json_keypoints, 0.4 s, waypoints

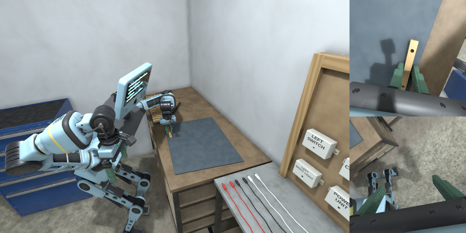R 272 -418 284, 0 0 -100, 0 -100 0, 110. L 375 163 28, 0 0 -100, -96 -27 0, 21. Base. Camera 557 -880 759, -11 86 -50, 99 8 -8
{"right": {"points": [271.3, -418.5, 403.5, 271.7, -353.4, 283.6, 271.6, -483.4, 283.4]}, "left": {"points": [375.0, 162.2, 147.7, 355.8, 157.0, 27.7, 395.0, 168.1, 27.8]}, "base": [0.0, 0.0, 0.000]}

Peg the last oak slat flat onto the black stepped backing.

{"left": {"points": [375.1, 162.4, 137.9, 356.0, 157.1, 17.8, 395.1, 168.3, 18.0]}, "base": [0.0, 0.1, 0.000]}
